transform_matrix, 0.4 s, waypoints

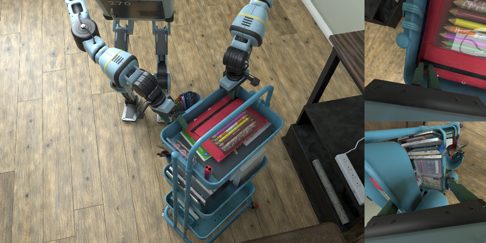R 617 214 767, 19 53 -83, -57 -63 -53, 110. L 500 436 809, -4 10 -99, 70 -71 -10, 11. Camera 1399 256 1903, -57 -1 -82, -4 100 1
right matrix: 0.797 -0.573 0.188 0.617 -0.574 -0.626 0.527 0.214 -0.184 -0.528 -0.829 0.767; gripper: 0.110
left matrix: 0.714 0.698 -0.042 0.500 0.699 -0.709 0.098 0.436 0.039 -0.100 -0.994 0.809; gripper: 0.011

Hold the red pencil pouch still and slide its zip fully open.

right matrix: 0.797 -0.576 0.183 0.617 -0.576 -0.630 0.522 0.214 -0.185 -0.521 -0.833 0.763
left matrix: 0.709 0.705 0.014 0.602 0.705 -0.709 0.002 0.335 0.012 0.008 -1.000 0.800; gripper: 0.007
